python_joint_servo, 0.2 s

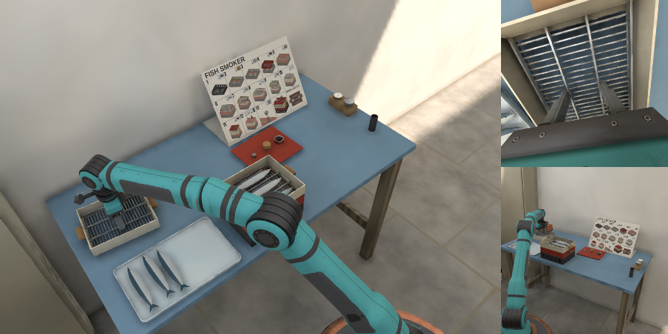R joints -45 37 60 0 82 128, 732 670 830, 0 0 -100, 99 12 0, 57. Base. Camera -237 556 1933, 65 -24 -72, -38 -92 -3
arm.servo_j([-0.785, 0.647, 1.054, -0.001, 1.436, 2.231])
arm.gripper.move(0.057)
base.move(0.000, 0.000, 0.000)

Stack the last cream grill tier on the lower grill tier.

arm.servo_j([-0.775, 0.604, 1.023, -0.001, 1.513, 2.203])
arm.gripper.move(0.047)
